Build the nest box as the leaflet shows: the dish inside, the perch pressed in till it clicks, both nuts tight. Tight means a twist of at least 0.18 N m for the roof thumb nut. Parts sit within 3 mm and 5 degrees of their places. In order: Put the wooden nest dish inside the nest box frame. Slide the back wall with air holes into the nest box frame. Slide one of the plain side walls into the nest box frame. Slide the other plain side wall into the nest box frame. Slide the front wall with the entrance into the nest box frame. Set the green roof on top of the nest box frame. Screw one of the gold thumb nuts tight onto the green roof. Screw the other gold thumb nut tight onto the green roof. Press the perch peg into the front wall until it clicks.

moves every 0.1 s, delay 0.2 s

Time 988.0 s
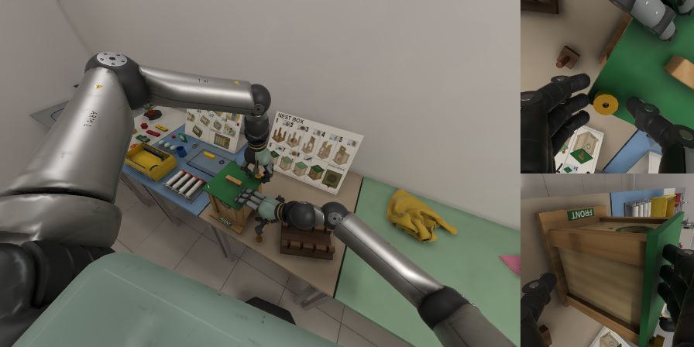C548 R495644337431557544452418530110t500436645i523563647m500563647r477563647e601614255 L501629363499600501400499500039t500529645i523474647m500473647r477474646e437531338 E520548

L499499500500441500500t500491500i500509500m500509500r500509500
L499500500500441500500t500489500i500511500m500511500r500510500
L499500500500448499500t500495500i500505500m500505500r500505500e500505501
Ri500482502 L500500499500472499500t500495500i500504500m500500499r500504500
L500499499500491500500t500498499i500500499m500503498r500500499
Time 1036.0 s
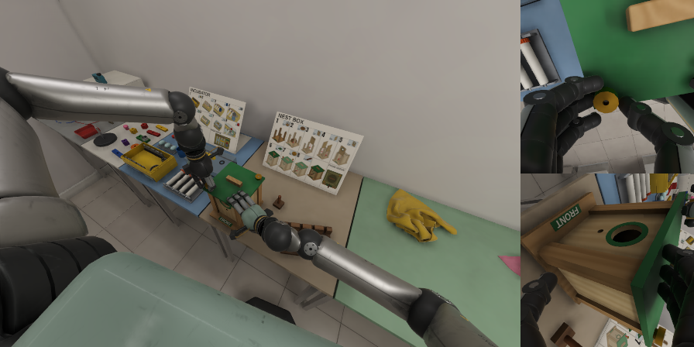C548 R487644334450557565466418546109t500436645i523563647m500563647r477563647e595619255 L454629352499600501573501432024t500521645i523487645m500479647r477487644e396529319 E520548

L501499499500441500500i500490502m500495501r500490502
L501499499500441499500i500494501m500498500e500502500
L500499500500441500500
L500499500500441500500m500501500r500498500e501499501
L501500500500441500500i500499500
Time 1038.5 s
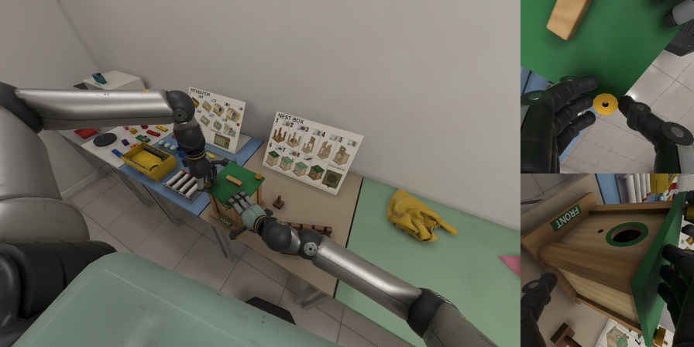C548 R487644334450557565466418546110t500436645i523563646m500563646r477563646e595619254 L454629352499600501497500400024t500520644i523481646m500479647r477480646e393536318 E520548

Lt500500501i500500501r500500501
Rm500485503
L500499500t500499500
Li500501500r500501500
Ri500485503 L500500500t500497500
hold
Lm500504500r500501500
Lt500497499i500502500r500501500
L500500500500515500500r500502500
L501500500500539500500t500496499m500505499e501494500
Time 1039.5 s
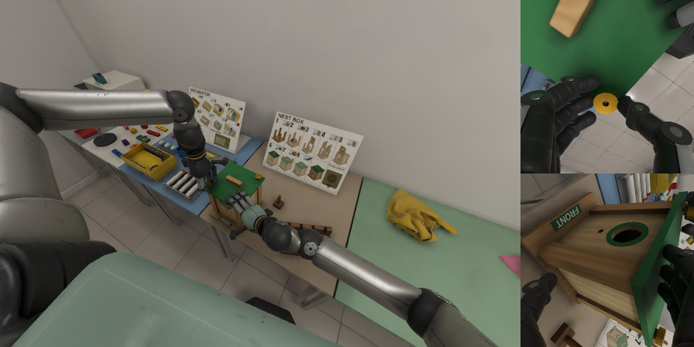C548 R487644334450557565466418546110t500436645i523563647m500563647r477563646e595619255 L454629352499600501498500400022t500519645i523482646m500479647r477481646e393536319 E520548

L501500500500554500500
Rm500485502 L501500500500559501500
L500500499500559501500t500495498i500501499
L501500499500559500500t500494498i500502499m500506499r500501500e501496500
Ri500485502 L501500499500559500500t500493497m500506498r500502499
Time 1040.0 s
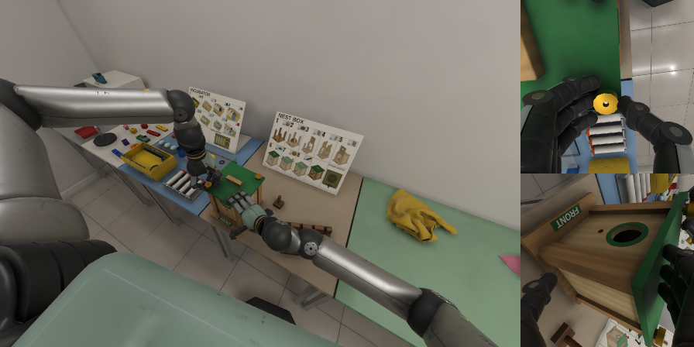C548 R488644334450557565466418546110t500436645i523563647m500563647r477563646e595619255 L454629352499600501425500434021t500519645i523484646m500480647r477483646e394534319 E520548

L501499499500559500500t500492497m500507498
L501500499500560501500t500491497i500502500m500508498r500502499e502494501
Ri500485502m500485502 L501500498500560501500
L501499498500559501500
L501499498500559501500r500501500e503495501
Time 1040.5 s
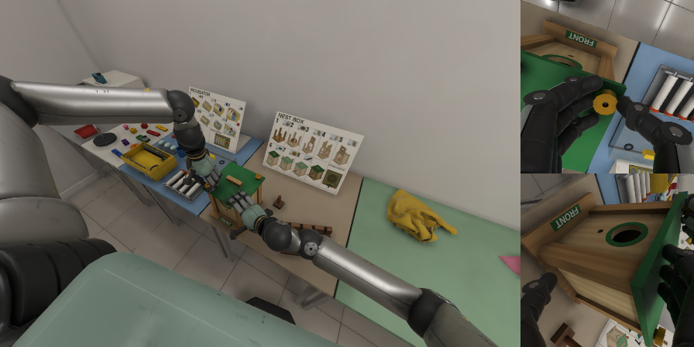C548 R488644334450557565466418546109t500436645i523563647m500563647r477563646e596619254 L454629353499600501408499540020t500518644i523486646m500480647r477485645e394533318 E520548

L501500498500559501500
L501500497499559501500
L500499497499559501500e502495501
L500500498500559500500
L500500498500559500500e502494500
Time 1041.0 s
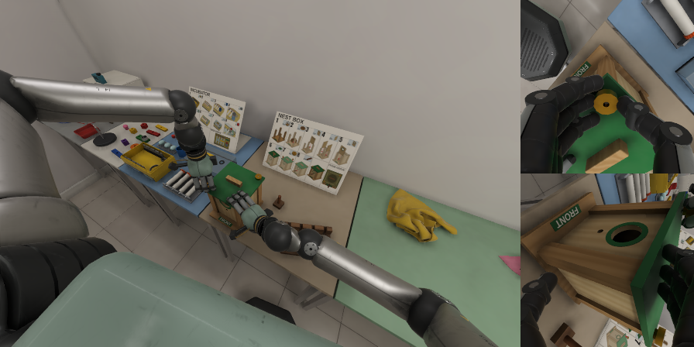C548 R487644334450557565466418546109t500436645i523563647m500563646r477563646e595619254 L454629352499600500496500600020t500519645i523487646m500480647r477486645e395531319 E520548

Rr500485503 L499500498500559501500
L499500498500559501500
L499500498500559501500e498504500
Rm500485503 L499500498500558501500
L499499499500559501500
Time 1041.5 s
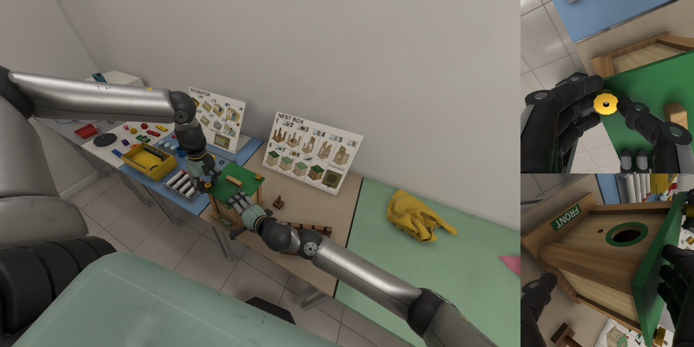C548 R487644334450557565466418546109t500436645i523563646m500563646r477563647e595619254 L454629352499600501588501547021t500519645i523487646m500480647r477486645e396528319 E520548

L499499499500559500500e501495499
L499500499500560500500
L499500499500557501500t500496499m500504499
L499499500500553501500t500501500m500501500e500502501
L499499500500535500500i500499500m500499500r500499500e501498500
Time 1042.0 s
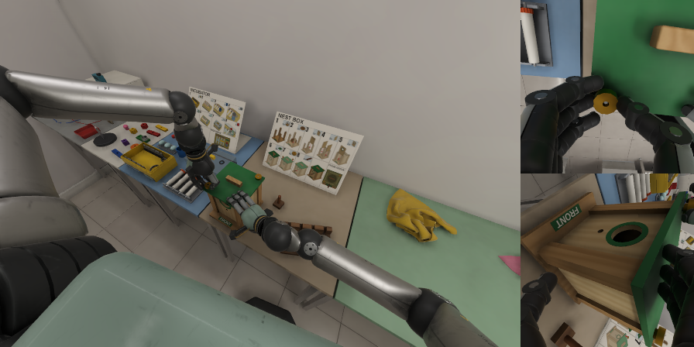C548 R487644334450557565466418546110t500436645i523563646m500563647r477563647e595619255 L454629352499600501581501441020t500518645i523487646m500480647r477486645e396528319 E520548

Rm500485502 L500500500500494500500t500501500
Rr500485502 L500500500500458500500t500501500i500498500m500499500r500498500
L500500500500443499500t500501500i500497500m500498500r500497500
L500499500500441499500t500505499i500493500m500495499r500494500e499503500
L500499500500441500500t500509500i500489501m500493500r500490501
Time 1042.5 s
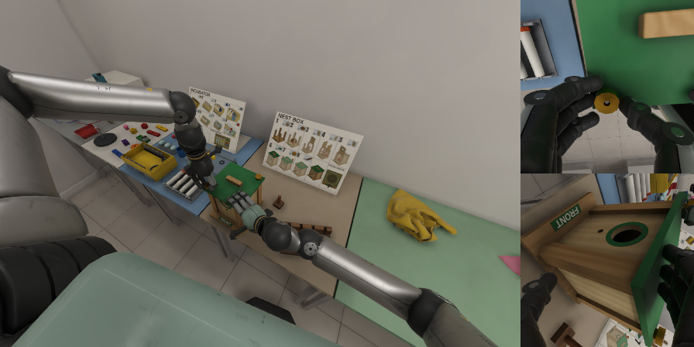C548 R487644334451557565466418546110t500436645i523563646m500563647r477563647e595619255 L454629352499600501582501443025t500521645i523486646m500479648r477485645e396528319 E520548

L501499500500441500500t500509499i500490501m500495499
L501500499500442500500t500505500m500498500r500494501e500504501
L500500499500441500500t500501500
L500499499500441500500i500498500
L500499500500440500500r500499500e500502501
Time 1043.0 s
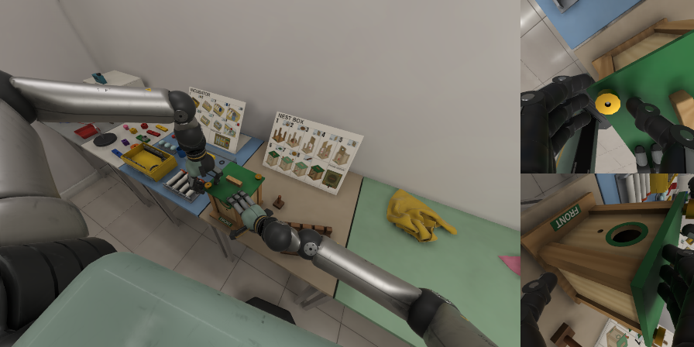C548 R487644334450557565466418546109t500436645i523563646m500563647r477563647e595618255 L454629352499600500588501548039t500530645i523475646m500473647r477475646e395530319 E520548

Ri500486503 L500500500500442500500
L501500499500442500500e501500501
L501500499500441500500
L500499500500441500500e499501500
L500499500500442499500
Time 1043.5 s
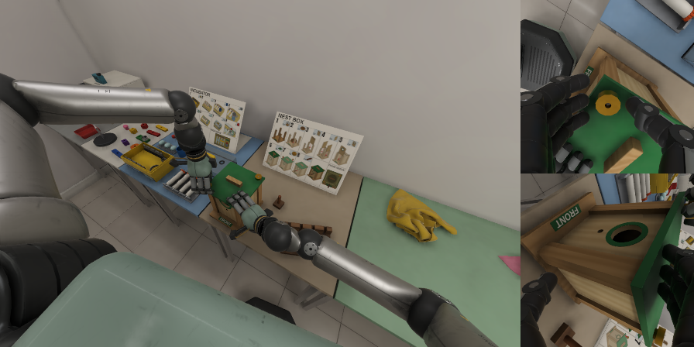C548 R487644334450557565466418546110t500436645i523563647m500563647r477563647e595619255 L454629352499600500494500600039t500529645i523473646m500473647r477474646e395532319 E520548

L500500499500440499500e498502499
L500500499500440500500
L501499500500441500500
L501500499500442500500e500503501
Ri500485502 L500500499500441500500
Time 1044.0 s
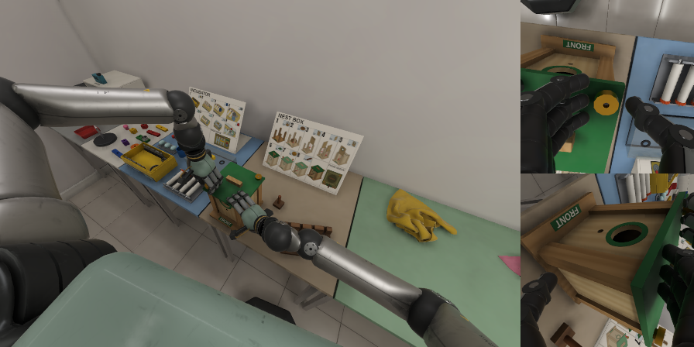C548 R487644334450557565466418546110t500436645i523563647m500563647r477563647e595619255 L454629352499600500407499538039t500529645i523473646m500473647r477474646e394534319 E520548

L500499499500441500500
L500499500500440499500t500498500i500502500m500503499r500502500e498502499
Rm500486502 L500500500500441499500t500495500i500506500m500507499r500505500
Rr500486502 L501500499500441500500t500491500i500509500m500510500r500508500
L501500499500441500500t500489500i500511500m500511500r500510500e500502501
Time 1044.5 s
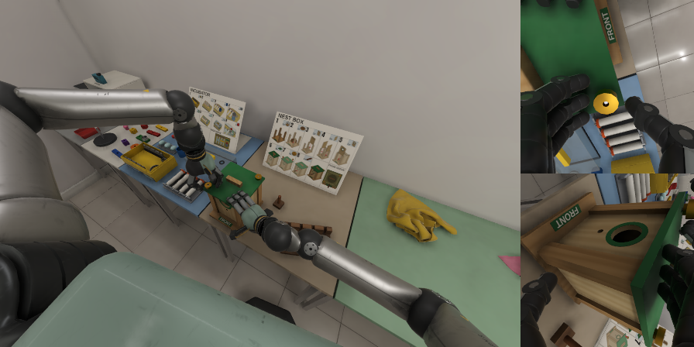C548 R487644334450557565466418546109t500436645i523563647m500563647r477563647e595618255 L454629352500600501426500433036t500528645i523474646m500474647r477474646e394536319 E520548

L500499500501449500500t500499500i500499500m500499500r500499500
L500499499500471500500t500499499i500498500m500499499r500498500
L500500499500490500500t500497498i500499499m500501498r500499499
Lt500490497i500507499m500507499r500506499
Lm500507499
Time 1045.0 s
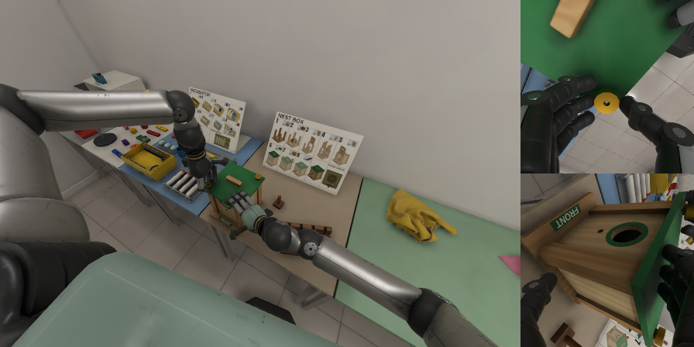C548 R487644334450557565466418546110t500436645i523563647m500563647r477563647e595619255 L454629352499600501498501400025t500521644i523480647m500479646r477479646e393537319 E520548

L501499499500508500500i500505499
L501499500500530500500m500507498
L501499500500550500500m500508498r500502500e501496500
L501499500500558500500i500501500
L501499500500559501500
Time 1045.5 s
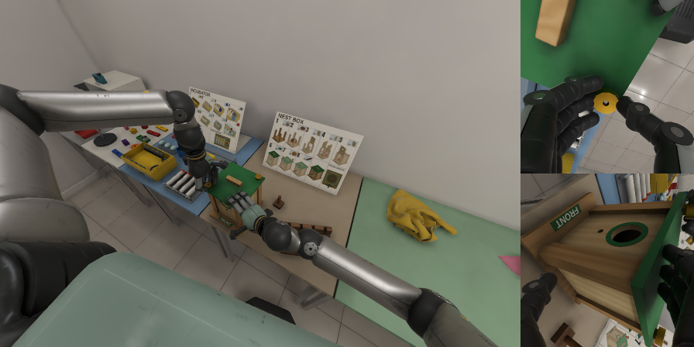C548 R487644334450557565466418546110t500436645i523563647m500563646r477563647e595619255 L454629352499600501469501405021t500518644i523486645m500480647r477485645e393537319 E520548

L501499499500559501500t500493498m500509498e502496501
L501499499500560501500
L501499499500559501500i500501500r500501500e502496501
L501500499499559501500
Ri500486502 L501500498499560501500e503496502
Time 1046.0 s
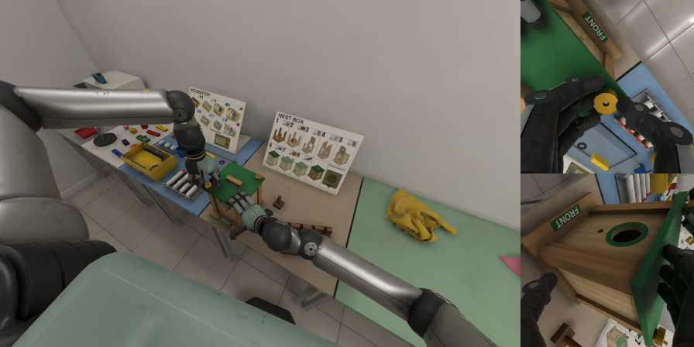C548 R487644334450557565466418546110t500436645i523563647m500563646r477563646e595619254 L454629352499600501401499486020t500518644i523487645m500480647r477487645e394535318 E520548

L500499498500560500500
L500499498500558500500e502495500
L500500498500559501500
L500500498500559501500
L500500498500560501500e503495501
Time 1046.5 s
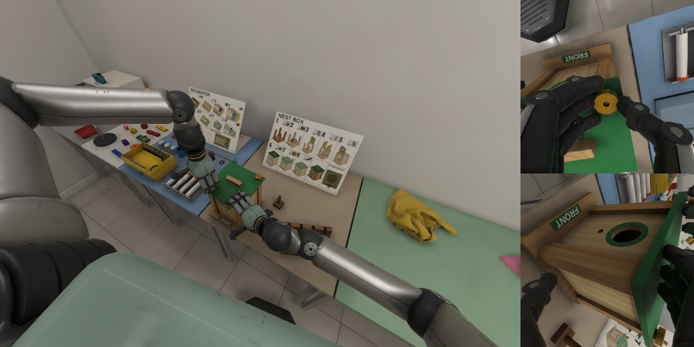C548 R487644334450557565466418546110t500436645i523563646m500563646r477563646e595619254 L454629353500600501444499583020t500519644i523488645m500481647r477487645e394533318 E520548

L500499498500560501500
L500499498500559501500
L499500498500559501500t500491497m500509497e503495501
L499500498500559501500
L499499498500559501500
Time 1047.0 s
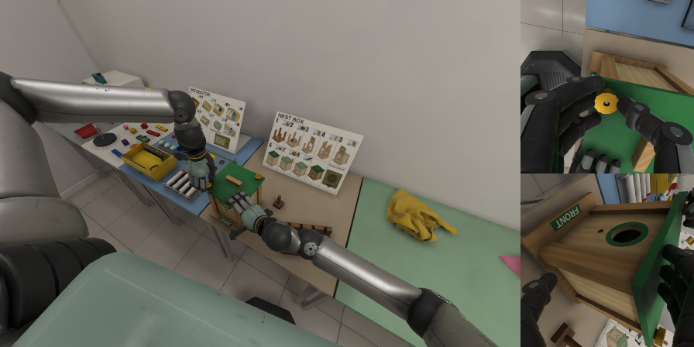C548 R487644334450557565466418546110t500436645i523563646m500563646r477563646e595619254 L455629352499600501552500586020t500519644i523488645m500481647r477487645e395531319 E520548

Ri500485502 L499499499500558501500e502495500
Rm500485503 L499500499500559500500
L499499499500559500500
Rr500485503 L499499499500560501500e500503501
L499500499500556501500t500494498m500506498
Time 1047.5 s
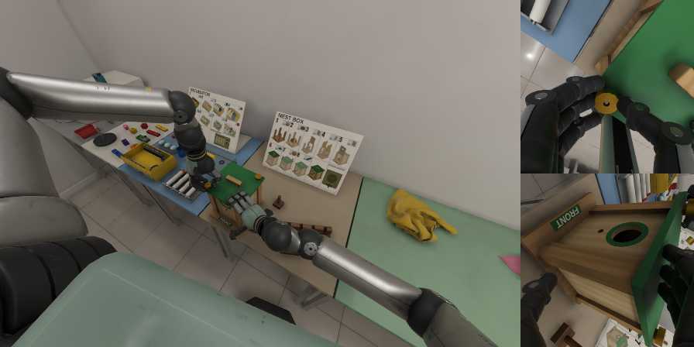C548 R487644334450557565466418546110t500436645i523563646m500563647r477563646e595619255 L454629352499600501600501490020t500519645i523488645m500481647r477487645e396529319 E520548

L500499500500548500500t500499500m500501500
L500499500500542500500t500501500m500499500e502495500
L500500500500527500500i500499500r500499500
L500500499500489500500t500501500i500498500m500499500r500498500
L500500499500456500500t500501500
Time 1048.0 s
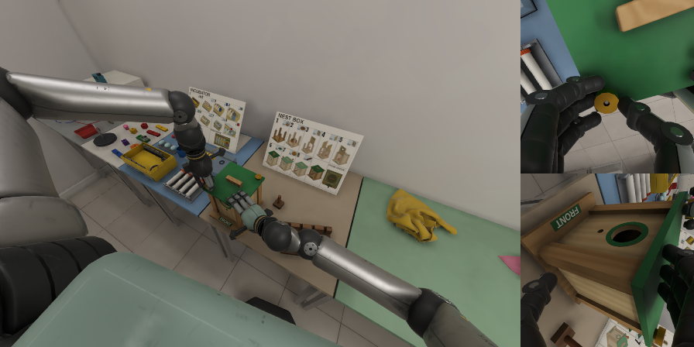C548 R487644334451557565466418546110t500436645i523563646m500563647r477563647e595619255 L454629352499600501552501415023t500520645i523488645m500480647r477487645e396529319 E520548

Rr500485502 L500500500500443500500t500504500i500495500m500496500r500495500
L500499500500441500500t500508500i500490501m500493500r500490501e500503501
Rm500485502 L500499500500442500500t500510499i500489501m500494499r500489501
L501499499500441500500t500506500i500491501m500497499
L500500499501441500500t500502500r500495501e500502501
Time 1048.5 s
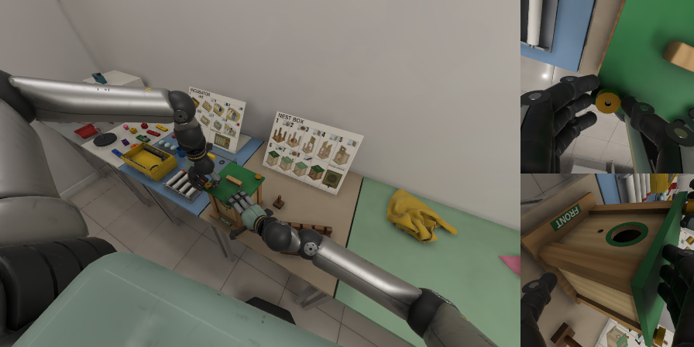C548 R487644334450557565466418546110t500436645i523563646m500563647r477563647e595619255 L454629352499600500599501484033t500526645i523481646m500475647r477480646e395530319 E520548

L500500500501441500500t500499500
L501499500500442499500
Ri500486503 L501500499500442499500i500499500r500499500e500500500
L500500499500441500500
L500499499500441500500e502499501
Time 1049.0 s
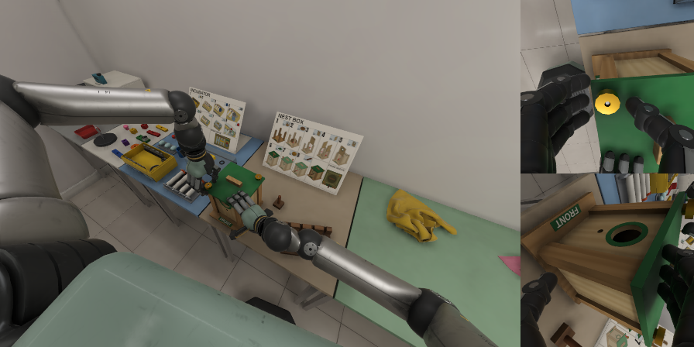C548 R487644334450557565466418546109t500436645i523563646m500563647r477563647e595619255 L454629352499600501557500582038t500529645i523474646m500473646r477474647e395533319 E520548

L500499499500441499500
L501499500500442499500
L500500500500441500500
L500500500500440500500e500503501
L501500499500440499500
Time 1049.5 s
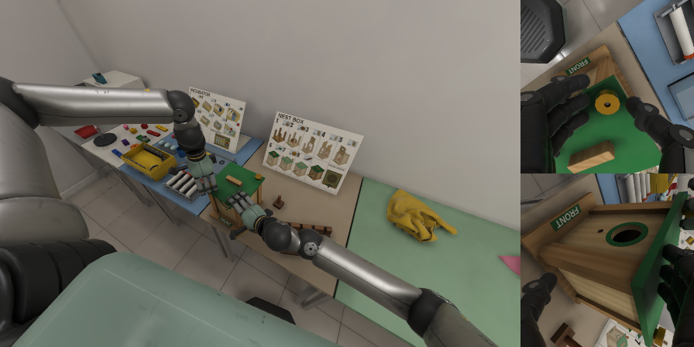C548 R487644334450557565466418546110t500436645i523563647m500563647r477563647e595619255 L454629352499600500452499588038t500529645i523473646m500473646r477473647e394533319 E520548

L501499499500442499500
L500499499500441500500e501501501
L500499500500441500500
Ri500485502 L500500500500442499500
L500500499500441499500t500498500i500502500m500502500r500503500e500502500
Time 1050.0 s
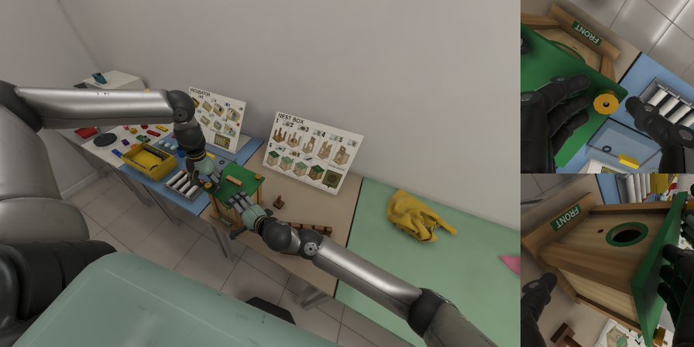C548 R487644334450557565466418546110t500436645i523563647m500563647r477563647e595619255 L454629352499600501400499494038t500529645i523473646m500473646r477473647e394535319 E520548

L500499499500441500500t500494500i500505500m500506500r500506500
L501499500500441500500t500491500i500509500m500509500r500509500
L501500500500441499500t500489500i500511500m500511500r500511500
L500500499500448499500t500495500i500505500m500505500r500506500e501500500
L500500499500472500500t500501500i500505500m500499500r500505500
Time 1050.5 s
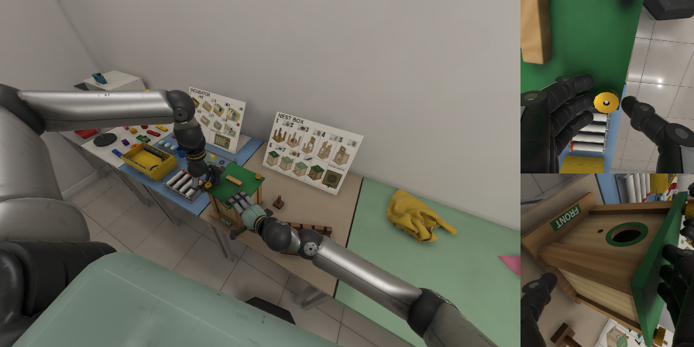C548 R487644334450557565466418546109t500436645i523563647m500563647r477563647e595619255 L454629352499600501463500407026t500523645i523479646m500479647r477480647e393537319 E520548

Lt500498499i500500499m500503499r500501499
L501499499500499500500t500494498i500501499m500505498r500502499
Lt500490497i500502499m500507498r500503498
hold
L500499500500507500500i500503499m500508498r500503499
Ri500486502 L500499500500530500500t500492497
